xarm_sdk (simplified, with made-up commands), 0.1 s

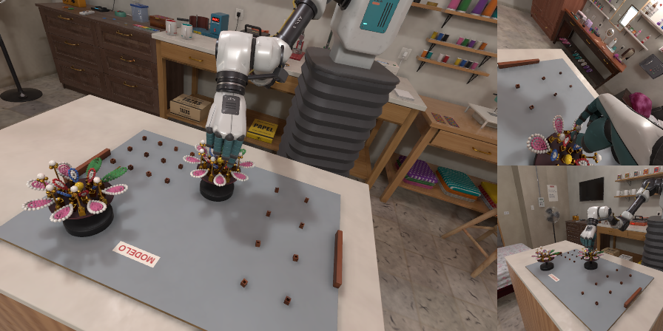R 568 -378 147, -1 0 -100, 99 12 -1, 4, tips 15 33 125, 16 59 126, 7 44 71, -10 41 63, -21 40 57. Base. Camera 1015 -361 475, -80 5 -60, -7 98 16
arm.set_servo_cartesian([567.8, -378.0, 147.0, -179.2, -0.2, 96.9])
arm.set_gripper_position(35)
arm.move_thumb(15.1, 32.6, 124.8)
arm.move_index(15.6, 58.9, 125.5)
arm.move_middle(6.7, 44.1, 70.7)
arm.move_ring(-9.5, 40.6, 62.8)
arm.move_little(-21.4, 39.9, 56.7)
base.move(0.0, 0.0, 0.0)

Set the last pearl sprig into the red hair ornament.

arm.set_servo_cartesian([567.3, -378.4, 146.6, -179.2, -0.2, 96.9])
arm.set_gripper_position(0)
arm.move_thumb(14.9, 37.1, 123.4)
arm.move_index(15.7, 55.1, 124.4)
arm.move_middle(6.7, 44.0, 70.5)
arm.move_ring(-9.6, 40.6, 63.1)
arm.move_little(-21.1, 39.5, 57.1)
